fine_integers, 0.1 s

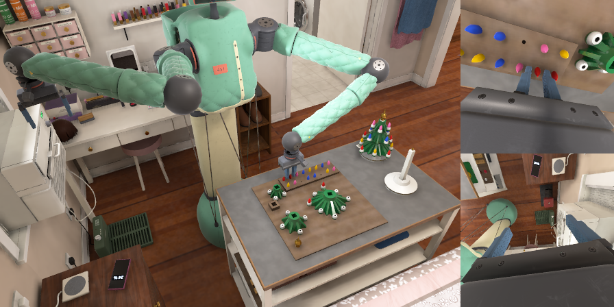R 290 -752 1393, 0 0 -100, 0 -100 0, 110. L 510 104 840, 0 0 -100, -10 -100 0, 24. Base. Camera 1425 -605 1977, -70 31 -65, 47 88 -9
29019,-75233,139305,-31395,-3,35,11000,51033,10361,84028,31361,-1520,-34,2391,0,0,0

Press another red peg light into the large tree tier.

29009,-75235,139297,-31408,-3,33,11000,51081,10365,83744,31360,-1517,-21,2391,-1,-3,-3
